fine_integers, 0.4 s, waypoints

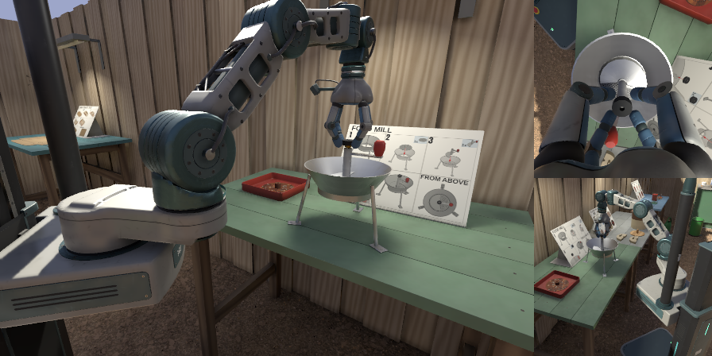R 616 183 256, 0 0 -100, 98 19 0, 41, tips 0 -30 157, 30 0 157, 0 30 158, -30 0 158. Base. Camera 243 -495 373, 20 94 -29, 98 -21 -1
61629,18346,25555,20050,24182,45,4119,0,-2989,15722,2993,0,15705,0,3030,15754,-2998,0,15759,0,0,0

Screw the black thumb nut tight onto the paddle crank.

61679,18143,25440,8105,30329,47,4139,0,-3050,15719,2973,0,15703,0,3039,15749,-3047,0,15762,-6,0,6
